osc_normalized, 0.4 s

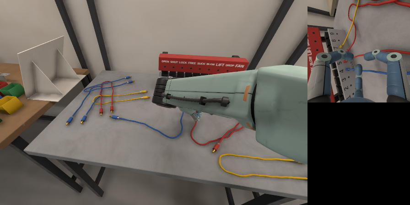R 518 84 951, 55 -57 -61, -16 64 -75, 28, tips 0 -22 133, 19 11 133, -19 11 132. Base. Camera 92 222 1318, 75 11 -66, 14 -99 0

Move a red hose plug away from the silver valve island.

[-0.085, -0.083, 0.015, 0.324, -0.087, -0.514, 0.61, 0.000, 0.000, 0.000, 0.000, 0.000, 0.000, 0.000, 0.000, 0.000, 0.000, 0.000, 0.000]
